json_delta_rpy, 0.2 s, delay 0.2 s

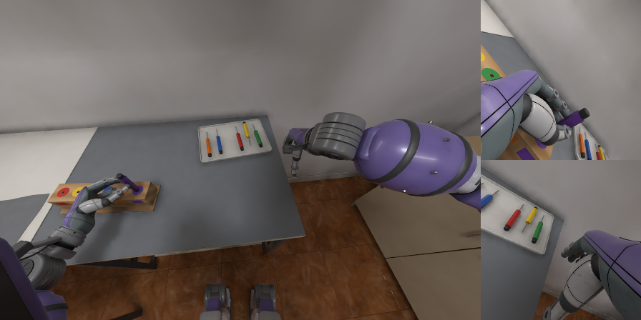R 457 -158 915, 0 0 -100, 100 0 0, 96, tips 15 -12 123, 21 106 124, 4 106 125, -13 107 122. L 358 325 917, 62 -78 -8, -78 -63 7, 11, tips 15 -32 124, 24 -58 126, 6 -59 125, -10 -41 60. Base. Head 0 54. Camera 153 0 1318, 58 0 -81, 0 -100 0

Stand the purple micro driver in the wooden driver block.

{"left": {"grip": 0.16, "thumb": {"thumb_x": 0.8, "thumb_y": 2.7, "thumb_z": 0.1}, "index": {"index_x": -0.6, "index_y": -3.3, "index_z": 0.1}, "middle": {"middle_x": 0.0, "middle_y": -3.2, "middle_z": 0.3}}}
